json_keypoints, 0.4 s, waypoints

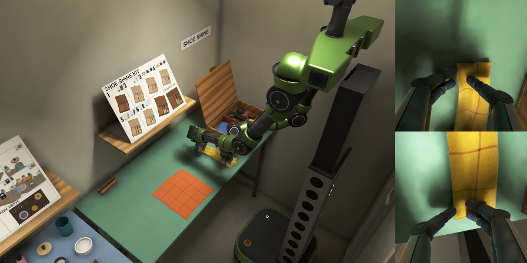R 392 107 867, 0 -14 -99, 2 -99 14, 16, tips 0 -17 146, 12 16 147, -12 16 147. L 574 117 866, 8 -11 -99, 1 -99 11, 18, tips 0 18 145, 12 -17 146, -12 -17 146. Base. Camera -289 1229 2240, 47 -59 -66, -78 -63 0
{"right": {"points": [391.6, 124.1, 985.6, 391.6, 125.1, 864.3, 392.2, 89.1, 869.4], "thumb": [0.0, -17.3, 145.8], "index": [11.5, 15.9, 146.7], "middle": [-11.5, 16.3, 146.6]}, "left": {"points": [564.0, 129.8, 985.4, 574.2, 97.9, 868.6, 573.7, 135.8, 864.4], "thumb": [0.0, 18.3, 145.3], "index": [11.5, -16.9, 146.4], "middle": [-11.5, -16.9, 146.4]}, "base": [0.0, 0.0, 0.000]}

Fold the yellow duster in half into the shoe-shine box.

{"right": {"points": [391.5, 112.7, 1007.3, 391.2, 126.7, 884.9, 392.2, 71.6, 891.2], "thumb": [0.0, -27.2, 145.8], "index": [11.5, 26.1, 146.7], "middle": [-11.5, 26.4, 146.6]}, "left": {"points": [564.5, 115.7, 1008.7, 574.0, 77.6, 891.8, 573.2, 134.8, 887.1], "thumb": [0.0, 28.5, 145.3], "index": [11.5, -27.4, 146.4], "middle": [-11.5, -27.5, 146.4]}, "base": [0.0, -0.1, 0.000]}
